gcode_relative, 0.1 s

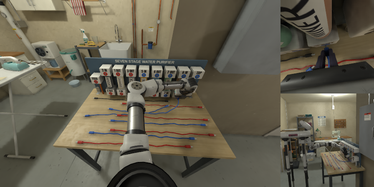R 840 -286 58, 42 0 -91, 0 -100 0, 13. Base. Camera 254 4 591, 76 3 -65, 5 -100 0

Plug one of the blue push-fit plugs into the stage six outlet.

G91 G1 X4.1 Y0.7 Z-0.6 A0.2 B-0.6 C0.1 S0.3
